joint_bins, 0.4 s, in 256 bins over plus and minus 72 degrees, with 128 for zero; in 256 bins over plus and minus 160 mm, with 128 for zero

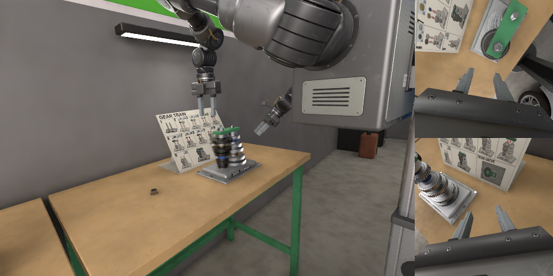R joints 78 56 -99 109 -29 -7 -100, 568 -225 133, 43 57 -71, 80 -60 0, 51. L joints 122 14 -122 101 -61 26 -74, 525 133 276, 0 -1 -100, -93 -36 0, 45. Torso joints 789. Base. Camera -150 630 358, 79 -57 -22, -60 -80 -6

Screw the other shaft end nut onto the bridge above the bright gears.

128 128 128 128 128 128 128 118 122 141 128 129 122 120 189 104 128 128 128 128
